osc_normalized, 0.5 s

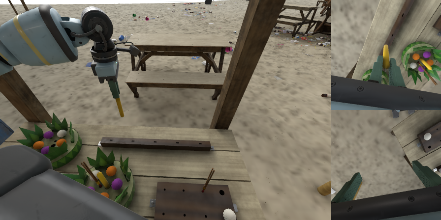R 325 -327 336, 0 0 -100, 0 100 0, 110. L 466 348 279, 0 0 -100, -84 -54 0, 14. Base. Head 23 42. Camera 153 32 569, 68 29 -67, 39 -92 0

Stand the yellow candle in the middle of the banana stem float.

[0.000, 0.000, 0.000, 0.000, 0.000, 0.000, -1.00, -0.358, 0.642, 0.037, 0.001, -0.015, 0.013, 0.79, 0.000, 0.000, 0.000, 0.000, 0.000]
